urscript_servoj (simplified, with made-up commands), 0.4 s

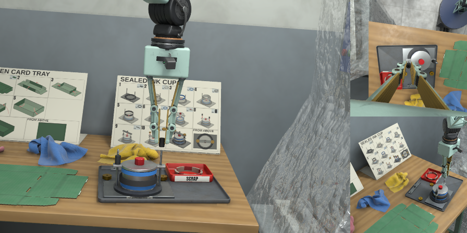R joints 43 44 88 0 48 -43, 658 -592 172, 1 -1 -100, 1 100 -1, 15. Torso joints 143. Camera -555 -596 451, 98 -2 -18, -1 -100 7
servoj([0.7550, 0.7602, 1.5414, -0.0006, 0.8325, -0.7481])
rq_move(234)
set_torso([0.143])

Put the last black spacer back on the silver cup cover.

servoj([0.7543, 0.7673, 1.5453, 0.0005, 0.8199, -0.7481])
rq_move(242)
